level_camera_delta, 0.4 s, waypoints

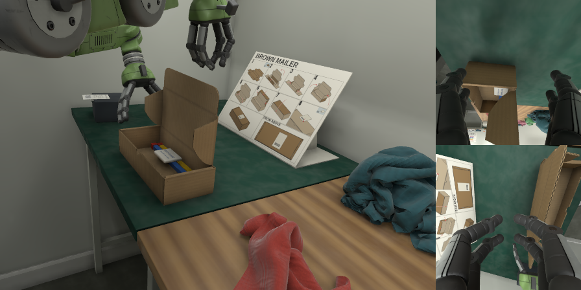R -5 100 774, 14 98 11, -76 18 -63, 16, tips 18 -16 146, 18 16 147, -18 17 147, -18 -16 147. L -184 285 888, 32 87 -38, 77 0 64, 126, tips 19 74 147, 18 -74 147, -18 -74 147, -18 74 147. Base. Camera 371, 4 38 93, 100 -9 0

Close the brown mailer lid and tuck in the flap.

R461500464500510501501t500499501i500500500m500500500r500499500 L471499479500512500500t500501500i500500500m500500500r500500500
